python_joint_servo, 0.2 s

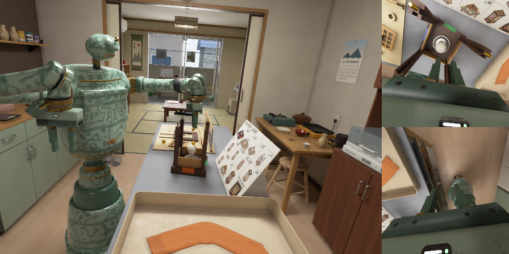R joints 119 75 -97 105 -127 129 43, 419 -419 1120, 0 0 -100, -86 -51 0, 40. L joints 101 28 -83 76 -132 122 45, 564 164 1087, 3 0 -100, 62 -78 2, 23. Torso joints 343. Base. Camera 1032 -777 1405, -44 85 -30, 87 48 7
right.servo_j([2.070, 1.310, -1.685, 1.830, -2.213, 2.249, 0.757])
right.gripper.move(0.040)
left.servo_j([1.757, 0.480, -1.448, 1.332, -2.299, 2.129, 0.790])
left.gripper.move(0.023)
torso.move(0.343)
base.move(0.000, 0.000, 0.000)

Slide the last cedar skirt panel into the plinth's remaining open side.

right.servo_j([2.069, 1.311, -1.685, 1.830, -2.214, 2.247, 0.757])
left.servo_j([1.677, 0.655, -1.378, 1.492, -2.387, 2.163, 1.045])
